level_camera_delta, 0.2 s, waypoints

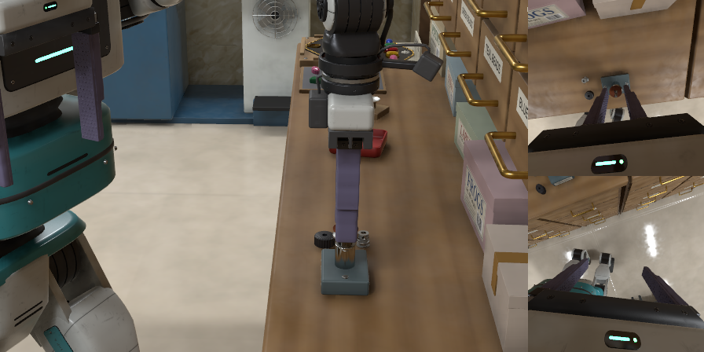R -227 337 847, 0 100 0, -49 0 -87, 128. L 91 464 925, 0 100 0, -6 0 -100, 37. Camera 1400, 0 40 92, 100 1 0

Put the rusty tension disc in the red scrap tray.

R500500500 L500500500500500500463
